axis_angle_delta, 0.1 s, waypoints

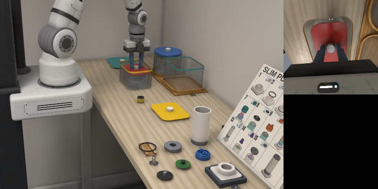R 433 167 88, 0 0 -100, 100 3 0, 32. Base. Camera -158 -1463 671, 33 86 -38, 94 -34 4

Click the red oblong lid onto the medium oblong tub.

position: 0.0 0.0 0.0; rotation: 0.03 0.16 -0.99 0.5; gripper: 3.5
base: 0.0 0.0 0.0
